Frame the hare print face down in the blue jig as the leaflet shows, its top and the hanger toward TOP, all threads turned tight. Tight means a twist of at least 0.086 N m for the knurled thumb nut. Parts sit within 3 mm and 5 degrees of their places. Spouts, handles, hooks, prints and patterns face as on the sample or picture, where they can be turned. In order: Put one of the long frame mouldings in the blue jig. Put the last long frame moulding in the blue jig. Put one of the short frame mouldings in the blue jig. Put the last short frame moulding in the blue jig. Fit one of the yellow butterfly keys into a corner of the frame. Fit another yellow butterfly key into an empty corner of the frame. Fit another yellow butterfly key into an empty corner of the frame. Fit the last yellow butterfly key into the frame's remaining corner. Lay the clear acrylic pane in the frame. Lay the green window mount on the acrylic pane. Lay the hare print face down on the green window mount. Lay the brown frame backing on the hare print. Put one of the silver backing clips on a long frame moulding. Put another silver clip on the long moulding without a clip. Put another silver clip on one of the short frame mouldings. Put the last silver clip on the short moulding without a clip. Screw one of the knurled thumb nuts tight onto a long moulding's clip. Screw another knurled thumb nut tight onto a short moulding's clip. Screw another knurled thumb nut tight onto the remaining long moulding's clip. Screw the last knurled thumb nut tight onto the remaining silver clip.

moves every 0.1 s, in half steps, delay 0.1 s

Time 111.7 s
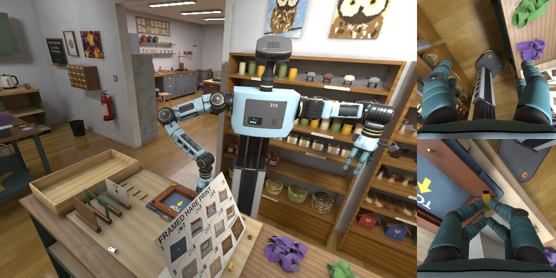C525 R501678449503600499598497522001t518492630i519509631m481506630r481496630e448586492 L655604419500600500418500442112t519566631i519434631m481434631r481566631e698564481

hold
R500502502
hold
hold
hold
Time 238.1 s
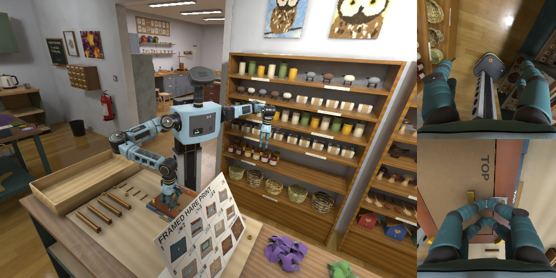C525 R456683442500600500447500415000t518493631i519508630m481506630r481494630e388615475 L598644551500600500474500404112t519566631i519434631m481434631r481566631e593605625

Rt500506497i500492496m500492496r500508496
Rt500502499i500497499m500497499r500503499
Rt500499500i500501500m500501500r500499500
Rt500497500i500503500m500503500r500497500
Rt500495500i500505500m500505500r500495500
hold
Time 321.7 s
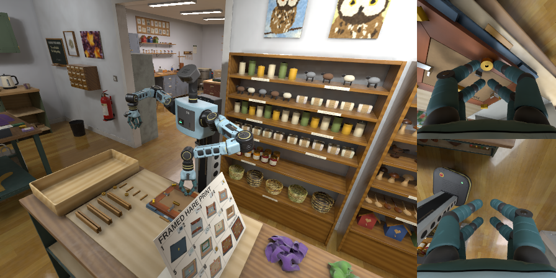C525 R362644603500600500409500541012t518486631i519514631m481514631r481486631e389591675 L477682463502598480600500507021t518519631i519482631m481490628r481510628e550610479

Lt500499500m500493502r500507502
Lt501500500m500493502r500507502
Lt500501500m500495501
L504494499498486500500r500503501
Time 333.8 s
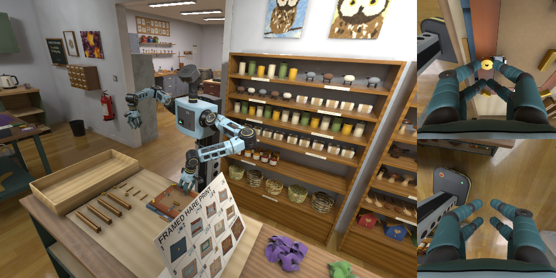C525 R362644603500600500409500541012t518486631i519514631m481514631r481486631e389591674 L473682470482598511446500416016t519516631i519485631m481493628r481508628e554607482

L516500512500630500500i500535479m500524484
L517500510502636500500t499478489m500523485r500477485
L519498506500638500500
L520498501500640500500i500534480e472518484
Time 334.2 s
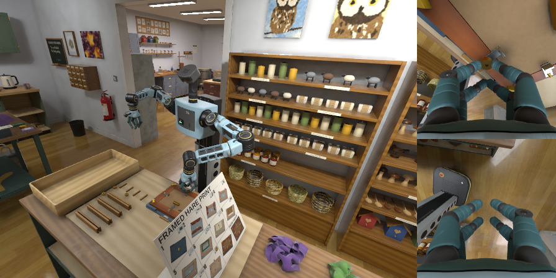C525 R362644603500600500409500541012t518486631i519514631m481514631r481486631e389591675 L476682471495598520403500477013t519515630i519485631m481496627r481506627e551610480

L520498497500640500500e474516485
L520498495500640500500e472512486
L517500492500640500500
L515498490500640500500
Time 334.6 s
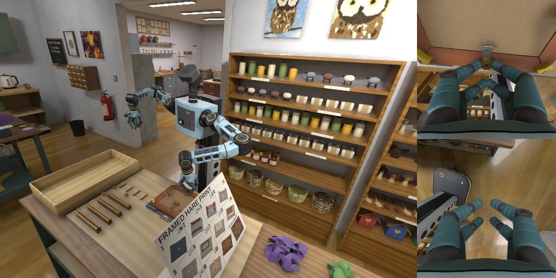C525 R362644603500600500409500541012t518486631i519514631m481514631r481486631e389591675 L479682471511598518415500553013t519515630i519485631m481496627r481506627e547613477

L510498486500640500500
L508498485502640500500
L504498483502638500500
L502498484500638500500
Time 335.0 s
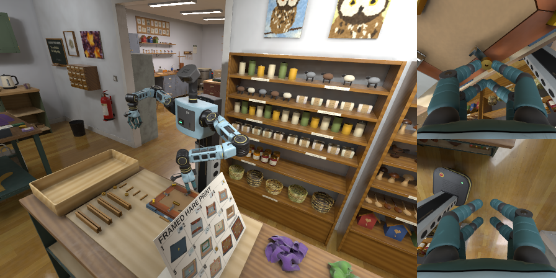C525 R362644603500600500409500541012t518486631i519514631m481514631r481486631e389591675 L481682468520598505478500598013t518515630i519485631m481496627r481506627e545614476

L498500484500638500500t500479490m500522486r500478486
L494500485500638500500
L492500487500624500500
L493500491500608500500
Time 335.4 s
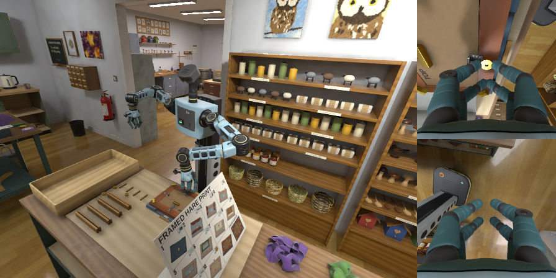C525 R362644603500600500409500541012t518486631i519514631m481514631r481486631e389591675 L480682465518598489553500585013t519515630i519485631m481496627r481506627e545614476

L493500493500594500500
L491500495500586500500
L492498497500574500500
L494498499500560500500
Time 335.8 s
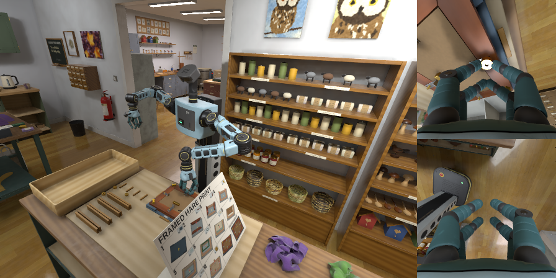C525 R362644603500600500409500541012t518486631i519514631m481514631r481486631e389591675 L478682463509598481589500545013t519515630i519486631m481496627r481506627e548612478

L496498501500538500500
L498498500500520500500
hold
hold
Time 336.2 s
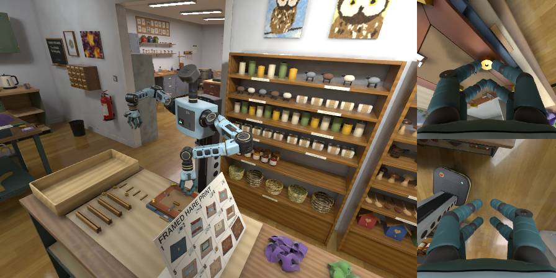C525 R362644603500600500409500541012t518486631i519514631m481514631r481486631e389591675 L478682463505598480597500525013t519515630i519486631m481496627r481506627e549611478

hold
Lt500484493i500526487m500517490r500483490
Lt500494498i500509496m500506497r500494497
Lt500501500i500499500m500499500r500501500
Lt500503500i500497500m500497500r500503500
hold
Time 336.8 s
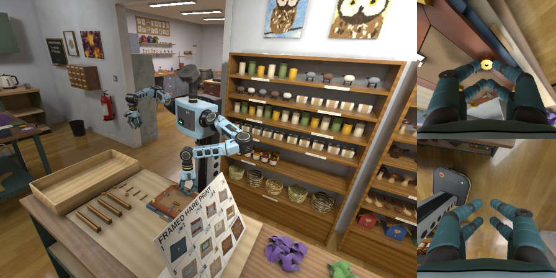C525 R362644603500600500409500541012t518486631i519514631m481514631r481486631e389591675 L478682463505598480597500525016t519516630i519484631m481494628r481507628e549611478

L502500502
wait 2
Lt500499501i500499500m500494502r500505502
Lm500493502r500506502
Lt499500500m500493502r500506502
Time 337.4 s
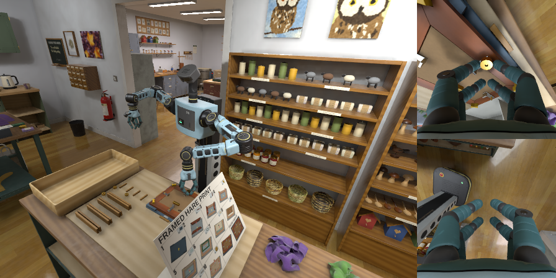C525 R362644603500600500409500541012t518486631i519514631m481514631r481486631e389591675 L478682463505598480597500525020t519518630i519482631m481490628r481511628e549611478

Lt499501500m500494502r500505502
L502496502500496500500m500495501r500504501
L504490501500480500500m500496501r500504501
L506484503500456500500
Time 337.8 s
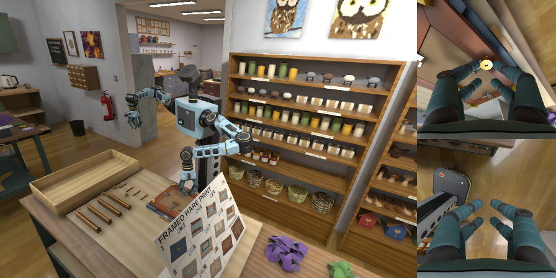C525 R362644603500600500409500541012t518486631i519514631m481514631r481486631e389591675 L478682463506598480597500526021t518518631i519482631m481483630r481517630e549611478

L511486505500424500500
L513492508500400500500
L514500510500386500500
L512504513500382500500
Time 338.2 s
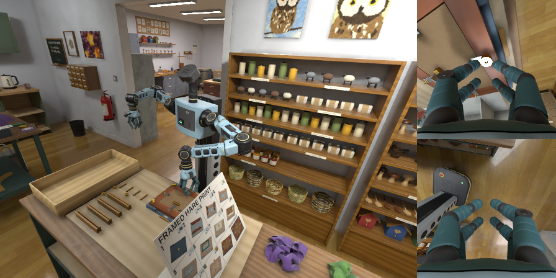C525 R362644603500600500409500541012t518486631i519514631m481514631r481486631e389591675 L479680464513598484578500563021t518518631i519481631m481482631r481518631e548612478

L508506513500396500500
L506508511500414500500e489504493
L503506510500446500500
hold
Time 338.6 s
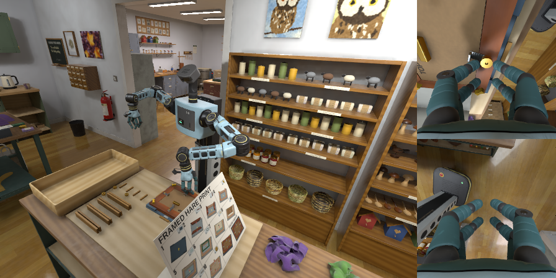C525 R362644603500600500409500541012t518486631i519514631m481514631r481486631e389591675 L481681466520598494531499595021t518518631i519481631m481482631r481519631e545614476

hold
hold
hold
L502502500t500496501i500505500m500504501r500496501
L502502500498500500500
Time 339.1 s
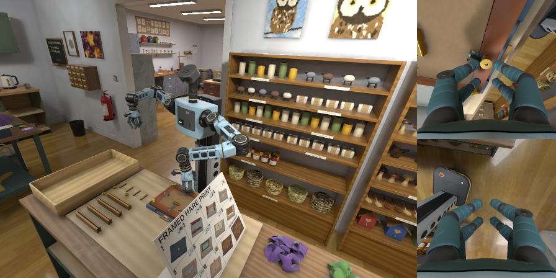C525 R362644603500600500409500541012t518486631i519514631m481514631r481486631e389591675 L481681466520598496524499597021t518518631i519481631m481482631r481519631e545614476

L502504500t500495500i500501500m500504500r500496500
L502502500t500498499i500502499m500501499r500499499
Lt500489496i500516494m500514494r500486494
Lt500482491i500529486m500525487r500475487
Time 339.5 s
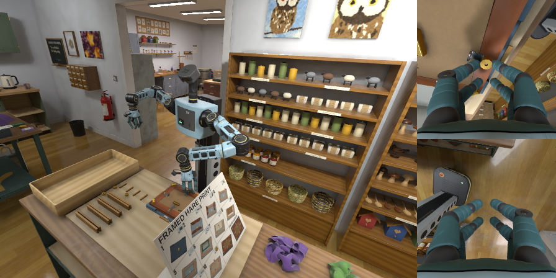C525 R362644603500600500409500541012t518486631i519514631m481514631r481486631e389591675 L481681466520598495524500597018t518516631i519482631m481486631r481514631e545614476

Lt500478489i500534481m500529483r500471483
L502502500500502500500i500531483m500520488r500480488
L500500498500514500500t501480491m500519489r500481489
L499500496500528500500i500530484m500518489r500482489
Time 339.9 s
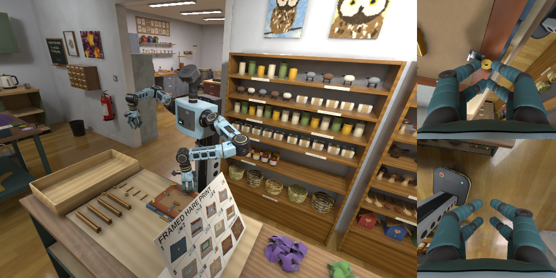C525 R362644603500600500409500541012t518486631i519514631m481514631r481486631e389591674 L481682466520598495525500597014t518514630i519484631m481495627r481505627e545614476

L499500494500548500500t500481491
L497500492500564500500i500529484
L497500492500574500500m500517490r500483490
L497500492500576500500t500482492
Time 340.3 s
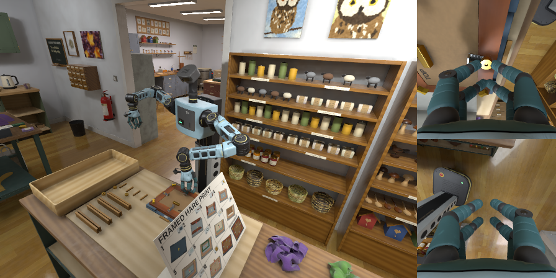C525 R362644603500600500409500541012t518486631i519514631m481514631r481486631e389591674 L480682465518598490550500587013t519514630i519485631m481495627r481505627e545613476

L497500492500566500500
L497500494500554500500
L497500496500534500500
hold
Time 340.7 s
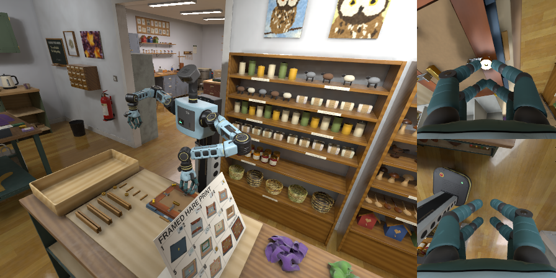C525 R362644603500600500409500541012t518486631i519514631m481514631r481486631e389591675 L479682464513598484578500563013t520514630i519485631m481495627r481505627e547612477

hold
hold
hold
L502500502498486500500
L505500503498470500500
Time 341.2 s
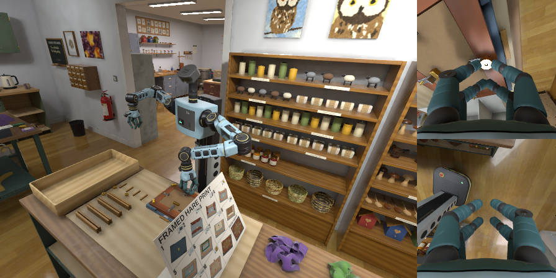C525 R362644603500600500409500541012t518486631i519514631m481514631r481486631e389591674 L479682463512598484580500559013t520514630i519485631m481495627r481505627e547612477

L507500505498448500500
L507500507500432500500
L507500509500420500500
L508500511500416500500
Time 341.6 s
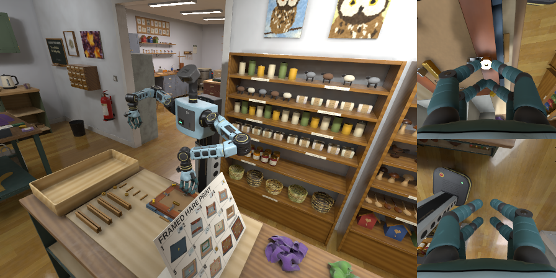C525 R362644603500600500409500541012t518486631i519514631m481514631r481486631e389591674 L480682464516598486564500577013t519514630i519485631m481495627r481505627e546613477

L506500511500414500500
L506500511500416500500
L504500512500416500500
L502500512500416500500
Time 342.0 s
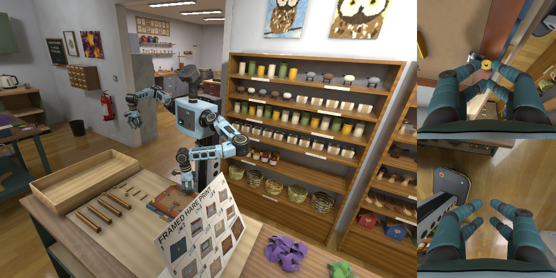C525 R362644603500600500409500541012t518486631i519514631m481514631r481486631e389591675 L481682466520598495522500598013t518514630i519485631m481495627r481505627e545614476

L502500512500414500500
L500500512500414500500
L498500512500414500500
L497500510500418500500
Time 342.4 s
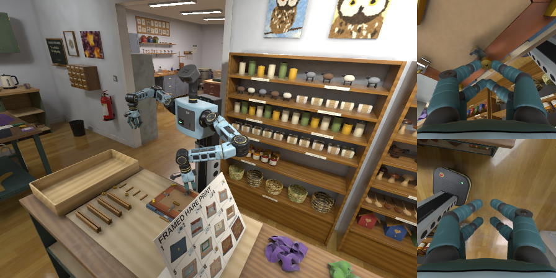C525 R362644603500600500409500541012t518486631i519514631m481514631r481486631e389591675 L481682468520598505474500597013t519514630i519485631m481495627r481505627e544615476

L497500508500428500500
L497500506500442500500i501529484
L499500504500462500500
hold
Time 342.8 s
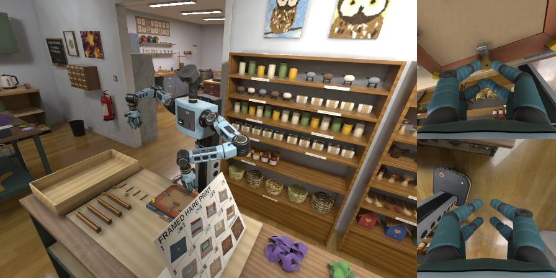C525 R362644603500600500409500541012t518486631i519514631m481514631r481486631e389591675 L480682470516598513436500577013t519514630i519485631m481495627r481505627e545614476

L500500502500494500500
L502500502i501529484
Li501529484
Li501529484
Lt500491496i501516493m500509495r500491495
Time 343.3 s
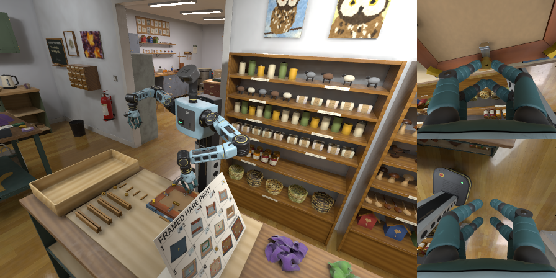C525 R362644603500600500409500541012t518486631i519514631m481514631r481486631e389591675 L480682470515598515430500572014t519514630i519485631m481495627r481506627e545614477

Lt499500500i500499500m500499500r500499500
Lt500502500i500498500m500498500r500502500
Lt500503500i500497500m500497500r500503500
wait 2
Lm500495501r500505501
Lm500493502r500507502
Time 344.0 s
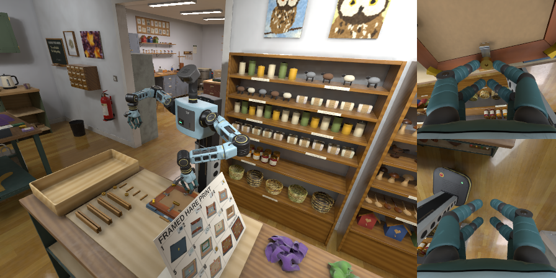C525 R362644603500600500409500541012t518486631i519514631m481514631r481486631e389591675 L480682470515598515430500572021t519518630i519481631m481491628r481509627e545614477

Lm500492503r500508503
Lt500501500r500506502
Lt500501501m500496502r500504502
Lm500497501r500503501
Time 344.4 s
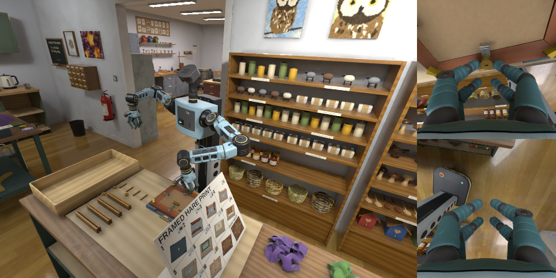C525 R362644603500600500409500541012t518486631i519514631m481514631r481486631e389591675 L480682470515598515430500572021t519519631i519481631m481483630r481517630e545614477

L500490502500498500500
L500476502500494500500
L493472493500488500500
L479480477500482500500e483502490
L471496468500482500500e470510486
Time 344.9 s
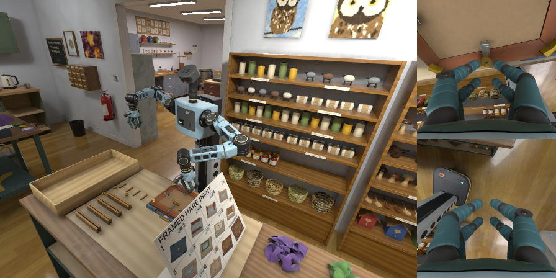C525 R362644603500600500409500541012t518486631i519514631m481514631r481486631e389591675 L479679470515598515428500570022t519519631i519481631m481481631r481518631e546614477

L474512469
L483520480498490500500
L495520491498488500500
L501514496498482500500
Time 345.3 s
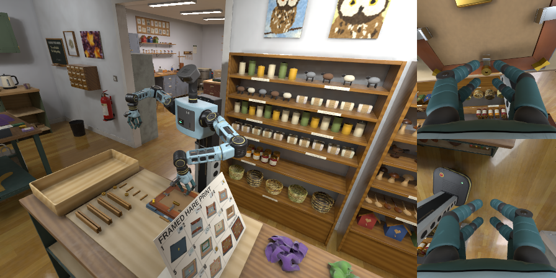C525 R362644603500600500409500541012t518486631i519514631m481514631r481486631e389591675 L475680465514598517423500564022t519519631i519481631m481481631r481519631e541615475

L508508497500478500500
L510502497500480500500
L510496497
L508488499500494500500
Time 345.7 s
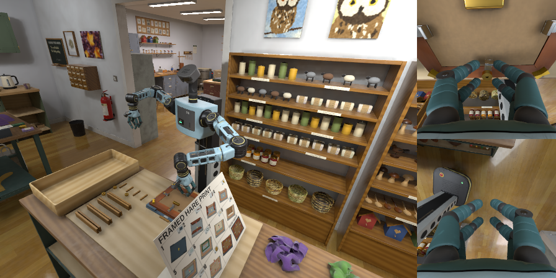C525 R362644603500600500409500541012t518486631i519514631m481514631r481486631e389591675 L475682464512598518416500555022t519519631i519481631m481481631r481519631e542616475

L504478501500496500500
L503476510500486500500
L505482522500470500500
L507488533500448500500
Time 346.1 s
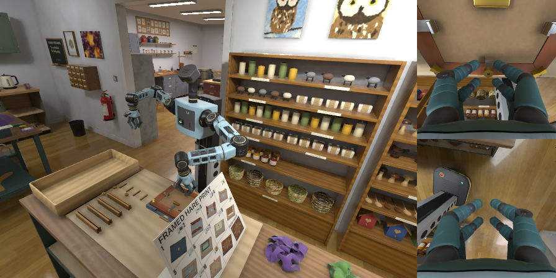C525 R362644603500600500409500541012t518486631i519514631m481514631r481486631e389591675 L476679464511598518414500551022t519519631i519481631m481481631r481519631e543614475

L508494541500430500500
L505496538500418500500
L501498524500412500500
L495500511500410500500
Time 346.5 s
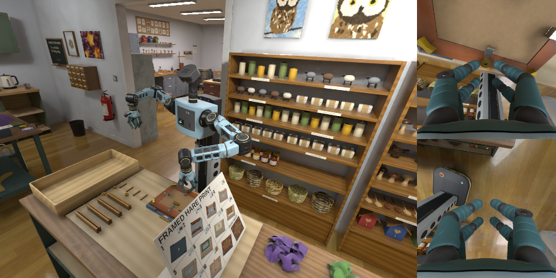C525 R362644603500600500409500541012t518486631i519514631m481514631r481486631e389591675 L477678470504598520402500519022t519519631i519481631m481481631r481519631e548611477

L492500501500410500500
L490502499500414500500
L492504499500424500500
L494510499500442502500
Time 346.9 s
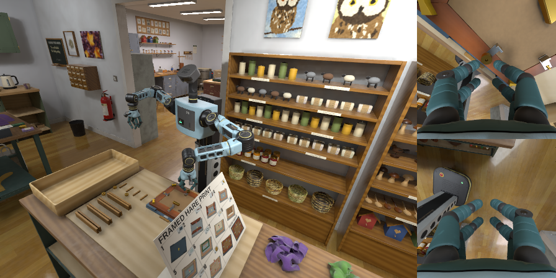C525 R362644603500600500409500541012t518486631i519514631m481514631r481486631e389591675 L475678471494598520405501469022t519519631i519481631m481481631r481519631e551609479

L498518498500466502500
L500520500
L502514502500496500500
hold
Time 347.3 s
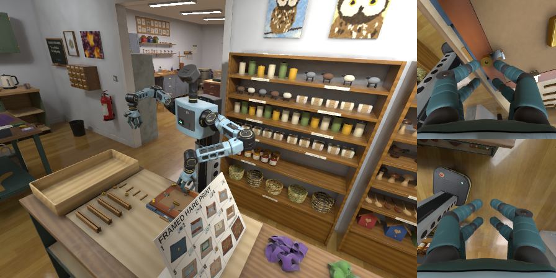C525 R362644603500600500409500541012t518486631i519514631m481514631r481486631e389591675 L474680471489598518416500447022t519519631i519481631m481481631r481519631e552608480

hold
hold
L502502502498500500500t500494499i500504500m500505500r500496500
hold
L502502500t500494500i500504500m500505500r500496500
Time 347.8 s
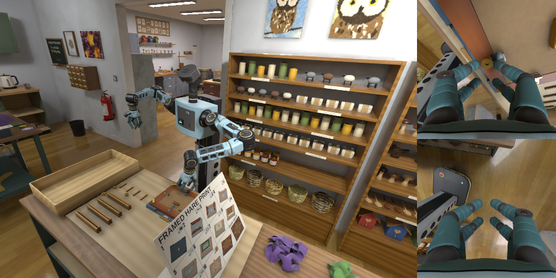C525 R362644603500600500409500541012t518486631i519514631m481514631r481486631e389591675 L474681471489598518416500446020t519518631i519482631m481482631r481518631e552608480

Lt500501500i500499500m500504500r500496500
Lt500495498i500508497m500507497r500494498
L502502502t500486493i500522490m500519490r500481491
Lt500478489i500532482m500528483r500472483
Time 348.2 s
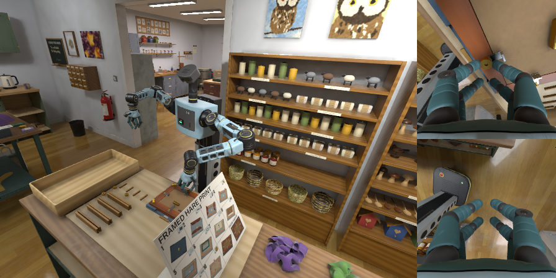C525 R362644603500600500409500541012t518486631i519514631m481514631r481486631e389591675 L474682471489598517416500446017t519516631i519483631m481488631r481513631e552608480

L502500502500502500500
L502500502500514500500t500479490i500531483m500520488r500479487
L505500503500528500500m500520487
L506500503500548500500
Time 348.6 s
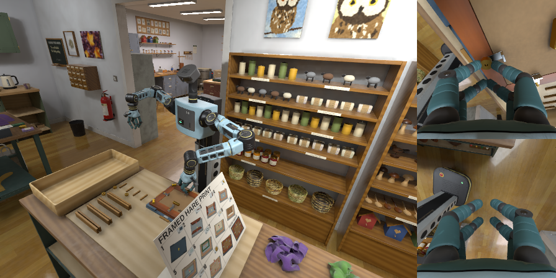C525 R362644603500600500409500541012t518486631i519514631m481514631r481486631e389591675 L474682471489598517415500447013t519514630i519485630m481496627r481506627e552608480

L511500505500564500500
L511500505500574500500
L512500502500578500500
L512500500500578500500
